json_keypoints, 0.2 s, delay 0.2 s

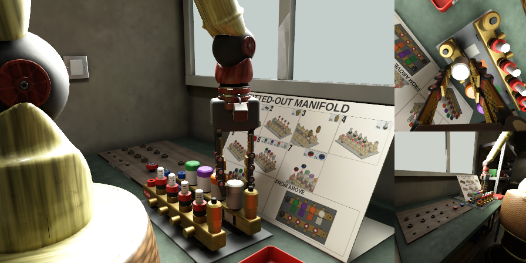R 397 122 956, 1 0 -100, -95 30 -1, 39. Base. Camera 104 -443 1215, 34 91 -22, 93 -36 -3
{"arm": {"points": [396.5, 122.6, 1075.9, 425.5, 113.6, 956.2, 369.2, 131.1, 955.7]}, "base": [0.0, 0.0, 0.000]}

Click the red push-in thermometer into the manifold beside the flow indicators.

{"arm": {"points": [397.7, 122.6, 1077.3, 429.7, 112.7, 957.3, 366.1, 132.7, 957.3]}, "base": [-0.1, -0.2, 0.000]}
